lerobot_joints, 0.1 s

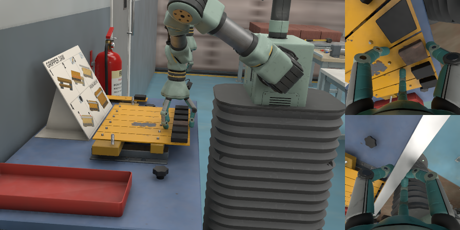R joints 112 63 -88 132 -111 123 28, 340 -282 184, 0 1 -100, -100 0 0, 21, tips 0 -30 147, 9 10 142, -7 10 142. L joints 127 22 -130 131 119 -60 109, 364 107 80, 3 0 -100, -100 0 -3, 80, tips 0 63 147, 35 -20 147, -36 -20 147. Torso joints 287. Base. Camera 329 1415 516, 3 -95 -30, -100 -5 5
{"right_j1.pos": 112.3, "right_j2.pos": 63.2, "right_j3.pos": -88.1, "right_j4.pos": 131.6, "right_j5.pos": -110.6, "right_j6.pos": 122.9, "right_j7.pos": 27.8, "right_grip.pos": 15, "right_thumb_x.pos": 0.0, "right_thumb_y.pos": -29.6, "right_thumb_z.pos": 146.6, "right_index_x.pos": 8.9, "right_index_y.pos": 9.8, "right_index_z.pos": 141.9, "right_middle_x.pos": -7.3, "right_middle_y.pos": 9.9, "right_middle_z.pos": 141.9, "left_j1.pos": 126.8, "left_j2.pos": 21.7, "left_j3.pos": -130.0, "left_j4.pos": 130.6, "left_j5.pos": 118.8, "left_j6.pos": -60.4, "left_j7.pos": 109.1, "left_grip.pos": 56, "left_thumb_x.pos": 0.0, "left_thumb_y.pos": 63.4, "left_thumb_z.pos": 146.9, "left_index_x.pos": 34.6, "left_index_y.pos": -20.2, "left_index_z.pos": 146.9, "left_middle_x.pos": -35.5, "left_middle_y.pos": -20.1, "left_middle_z.pos": 146.7, "t1.pos": 287.5, "forward.pos": 0.0, "left.pos": 0.0, "turn_left.pos": 0.0}

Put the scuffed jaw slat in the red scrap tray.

{"right_j1.pos": 112.5, "right_j2.pos": 63.2, "right_j3.pos": -88.0, "right_j4.pos": 131.6, "right_j5.pos": -110.5, "right_j6.pos": 123.0, "right_j7.pos": 27.8, "right_grip.pos": 4, "right_thumb_x.pos": 0.0, "right_thumb_y.pos": 6.3, "right_thumb_z.pos": 126.6, "right_index_x.pos": 8.6, "right_index_y.pos": -13.0, "right_index_z.pos": 134.7, "right_middle_x.pos": -7.4, "right_middle_y.pos": -13.0, "right_middle_z.pos": 134.7, "left_j1.pos": 127.0, "left_j2.pos": 21.5, "left_j3.pos": -130.1, "left_j4.pos": 130.9, "left_j5.pos": 118.3, "left_j6.pos": -60.2, "left_j7.pos": 109.6, "left_grip.pos": 52, "left_thumb_x.pos": 0.0, "left_thumb_y.pos": 63.3, "left_thumb_z.pos": 146.9, "left_index_x.pos": 29.6, "left_index_y.pos": -17.2, "left_index_z.pos": 146.9, "left_middle_x.pos": -30.5, "left_middle_y.pos": -18.1, "left_middle_z.pos": 146.7, "t1.pos": 287.6, "forward.pos": -0.1, "left.pos": 0.0, "turn_left.pos": 0.0}
